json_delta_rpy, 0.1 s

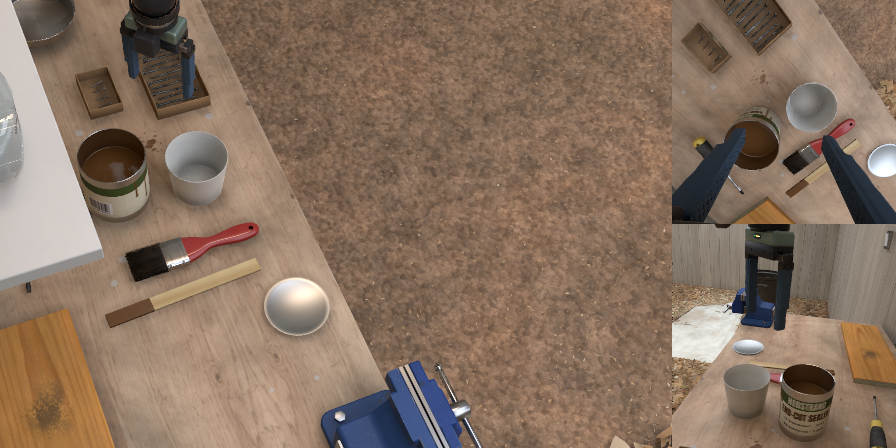R 419 -95 1132, 0 0 -100, 0 100 0, 80. Camera 1326 430 2405, -52 -12 -85, -36 93 9

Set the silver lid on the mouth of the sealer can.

{"arm": {"position": {"x": 0.0, "y": 0.1, "z": 0.1}, "grip": 0.96}}
